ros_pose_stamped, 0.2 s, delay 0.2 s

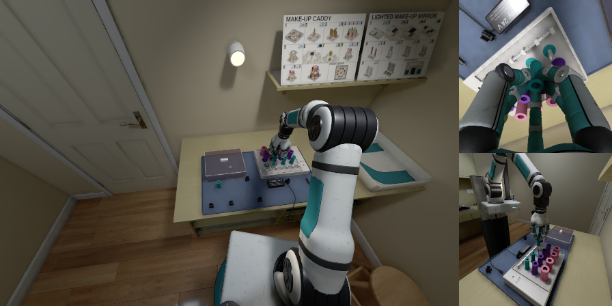R 642 15 173, 0 0 -100, 96 28 0, 17, tips 0 -17 146, 16 -5 147, 10 14 146, -9 13 147, -15 -5 147. Base. Camera 20 199 868, 64 10 -76, 16 -99 0
pose: {position: {x: 0.6425, y: 0.0154, z: 0.1732}, orientation: {x: -0.600, y: -0.800, z: 0.000, w: 0.003}}
gripper: {position: 0.0173}
thumb: {thumb_x: 0.0000, thumb_y: -0.0166, thumb_z: 0.1462}
index: {index_x: 0.0164, index_y: -0.0049, index_z: 0.1473}
middle: {middle_x: 0.0100, middle_y: 0.0140, middle_z: 0.1461}
ring: {ring_x: -0.0094, ring_y: 0.0132, ring_z: 0.1468}
little: {little_x: -0.0151, little_y: -0.0049, little_z: 0.1474}
base: {forward: 0.0000, left: 0.0000, turn_left: 0.000}

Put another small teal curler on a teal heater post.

pose: {position: {x: 0.6606, y: -0.0018, z: 0.1731}, orientation: {x: -0.601, y: -0.799, z: 0.000, w: 0.000}}
gripper: {position: 0.0028}
thumb: {thumb_x: 0.0000, thumb_y: -0.0043, thumb_z: 0.1394}
index: {index_x: -0.0037, index_y: 0.0013, index_z: 0.1356}
middle: {middle_x: -0.0004, middle_y: -0.0004, middle_z: 0.1361}
ring: {ring_x: 0.0021, ring_y: -0.0033, ring_z: 0.1351}
little: {little_x: 0.0051, little_y: 0.0016, little_z: 0.1348}
